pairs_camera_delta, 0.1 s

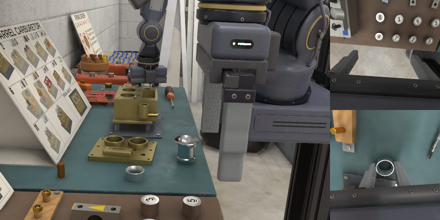R -59 -17 1143, -5 95 30, 96 -3 28, 36. L 55 32 377, -4 95 30, -3 -30 95, 110. Base. Camera 1128, 5 -95 -30

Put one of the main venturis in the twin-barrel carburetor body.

R: position x=+0 y=-14 z=-5 rotation rx=-0.1 ry=+0.0 rz=+0.0 grip=-35 | L: position x=+0 y=+0 z=+0 | base forward=+0 left=+0 turn_left=+0.0
